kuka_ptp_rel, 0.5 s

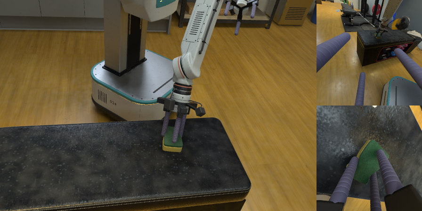R joints 117 -12 -40 109 94 -20 54, 545 -544 490, 18 -42 -89, 58 -69 44, 52. L joints 138 67 24 138 49 -17 67, 474 64 710, 31 -92 -25, -84 -39 38, 116. Torso joints 385. Camera 856 -1197 1207, -39 67 -63, 81 57 10

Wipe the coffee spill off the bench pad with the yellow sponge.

R: PTP_REL {A1 -1.45, A2 8.01, A3 -6.30, A4 3.83, A5 26.42, A6 -7.19, A7 -30.45}
R: GRIP(50.0)
L: PTP_REL {A1 0.04, A2 -0.05, A3 -0.01, A4 -0.04, A5 0.01, A6 -0.06, A7 0.09}
